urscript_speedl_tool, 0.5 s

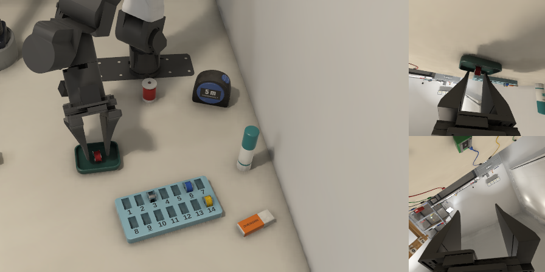R -619 611 512, 23 20 -95, 93 -33 15, 75. L -117 707 572, 26 72 -64, 93 -1 37, 31. Camera 733, 7 75 66, 100 -9 0

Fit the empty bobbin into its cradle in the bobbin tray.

speedl(in_tool([0.000, 0.000, 0.000, 0.00, 0.00, 0.00]), a=5) # right
rq_move(0) # right
speedl(in_tool([-0.045, 0.016, -0.014, 0.20, 0.20, 0.50]), a=5) # left
rq_move(151) # left
